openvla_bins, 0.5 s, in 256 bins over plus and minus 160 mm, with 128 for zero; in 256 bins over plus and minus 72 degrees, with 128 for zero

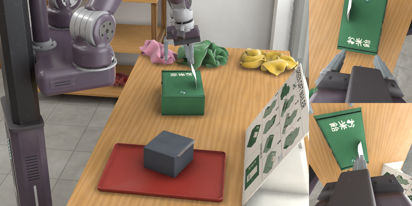R 132 -156 1887, 19 88 44, 98 -16 -10, 0. L 96 -180 2046, 0 100 4, -100 0 1, 88. Base. Camera 896, 0 -89 -45

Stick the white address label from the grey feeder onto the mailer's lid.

101 150 139 128 124 135 0 128 128 128 128 128 128 238 128 128 128
